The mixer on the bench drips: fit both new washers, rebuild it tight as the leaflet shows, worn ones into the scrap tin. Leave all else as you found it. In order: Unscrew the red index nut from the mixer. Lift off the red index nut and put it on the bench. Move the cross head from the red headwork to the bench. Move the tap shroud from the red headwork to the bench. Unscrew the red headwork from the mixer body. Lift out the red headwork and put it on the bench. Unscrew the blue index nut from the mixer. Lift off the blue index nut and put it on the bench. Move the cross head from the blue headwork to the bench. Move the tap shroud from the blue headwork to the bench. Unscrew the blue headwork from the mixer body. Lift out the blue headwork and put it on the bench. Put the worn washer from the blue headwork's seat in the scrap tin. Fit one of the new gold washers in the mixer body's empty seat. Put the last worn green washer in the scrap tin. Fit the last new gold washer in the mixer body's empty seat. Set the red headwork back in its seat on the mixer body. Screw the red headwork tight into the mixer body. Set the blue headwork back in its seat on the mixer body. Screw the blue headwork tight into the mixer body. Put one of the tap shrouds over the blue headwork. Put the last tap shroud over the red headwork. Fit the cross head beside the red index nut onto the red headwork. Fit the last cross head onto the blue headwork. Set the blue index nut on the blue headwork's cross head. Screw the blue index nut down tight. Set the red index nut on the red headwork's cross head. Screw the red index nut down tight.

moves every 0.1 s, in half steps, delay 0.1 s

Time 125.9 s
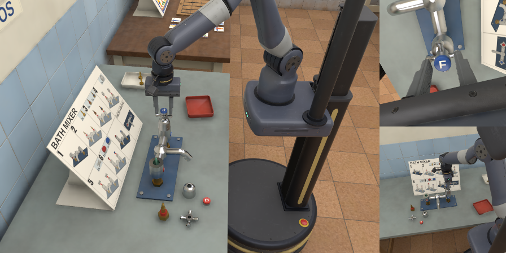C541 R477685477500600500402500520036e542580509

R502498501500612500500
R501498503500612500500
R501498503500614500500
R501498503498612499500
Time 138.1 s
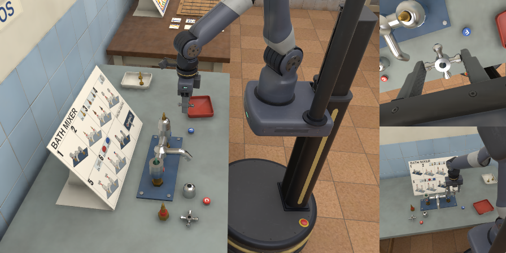C541 R501687487500600500509500600057e557572516

R575580533
R568584529
R559592524
R551598522
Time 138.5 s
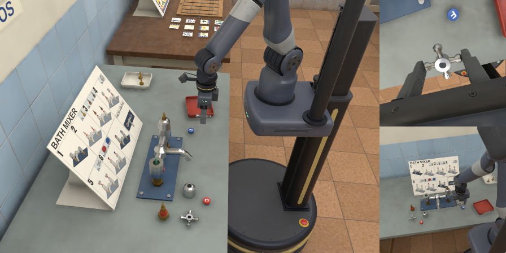C541 R516706492500600500509500600057e553574513

R536594517
R522584509
R511564506
R505544503
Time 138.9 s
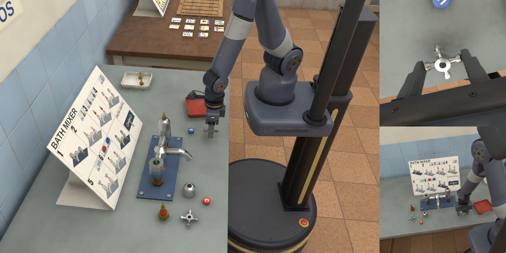C541 R521724495500600500509500600057e539583504

R502526501
R502516501
R501508503
hold
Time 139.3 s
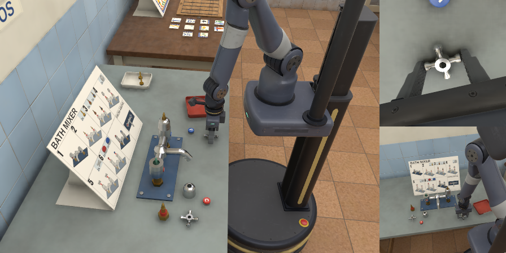C541 R522728495500600500509500600057e536586502

hold
R501502503500500500515
hold
hold
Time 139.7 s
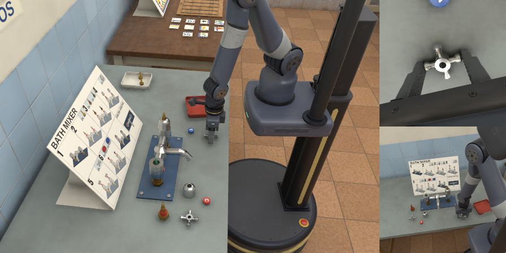C541 R522729495500600500509500600067e535587502

hold
R500486500500500500486
R500464500
R492436498
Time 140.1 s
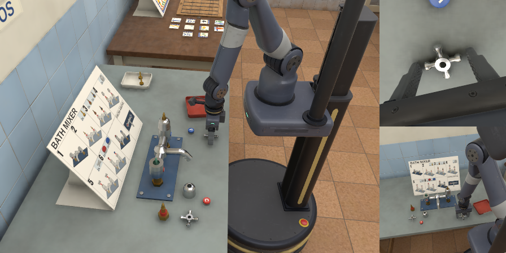C541 R522727495500600500509500600067e536586503

R477416492
R456404484
R441408478
R431412473
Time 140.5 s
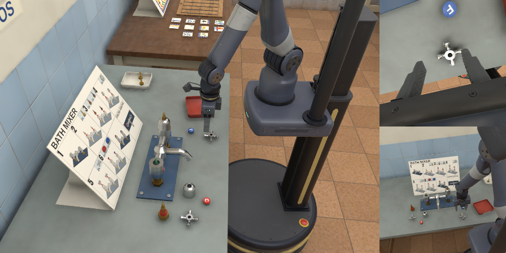C541 R515709492500600500509500600058e549576511

R425418470
R421422470
R415426469
R414436466
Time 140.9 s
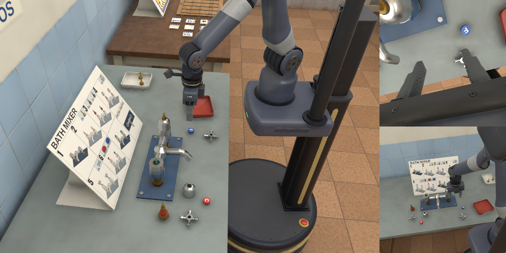C541 R498691486500600500509500600058e553574514

R414444466
R425466470
R441492478
R464524488
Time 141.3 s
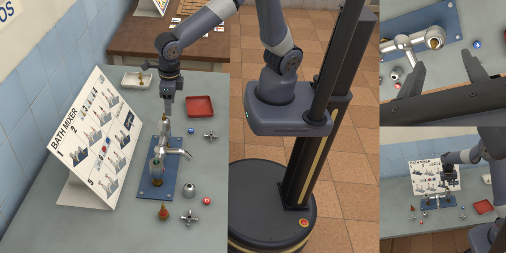C541 R479682478500600500509500600058e544579510

R487552495
R498564499
R502560501
R501548503
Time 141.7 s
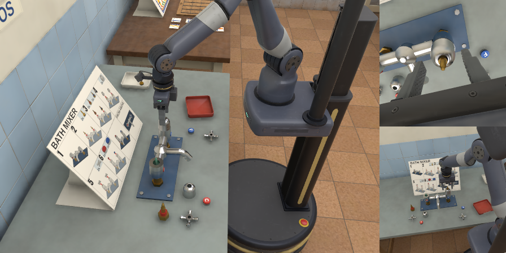C541 R477693477500600500509500600058e539582508

R501534503
R501520503
R502508501
R502500501500500500460
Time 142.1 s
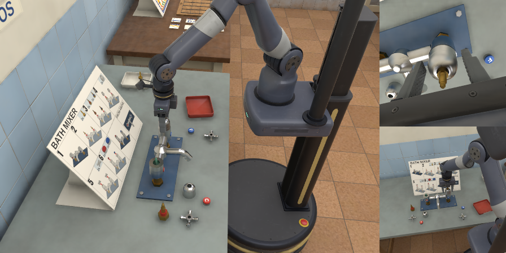C541 R477700477500600500509500600058e535585506

R502498501500500500460
R501498503500500500460
R501498503500500500460
R501498503500500500490
